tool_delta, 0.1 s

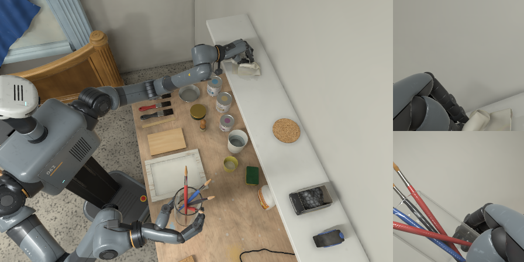R -5 685 132, 64 0 77, 77 -1 -64, 40, tips 17 16 123, 26 73 124, 6 71 124, -15 72 120. L 230 828 752, 67 74 9, -65 63 -43, 0, tips 16 -37 124, 24 -50 125, 6 -48 125, -13 -48 121. Camera 2240, 1 89 45, 100 -1 0

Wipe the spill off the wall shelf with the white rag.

R500501501500500500485t503527495i500483496m500490496r499495499 L534511508499500500500t505470486i498520491m500509495r500500500
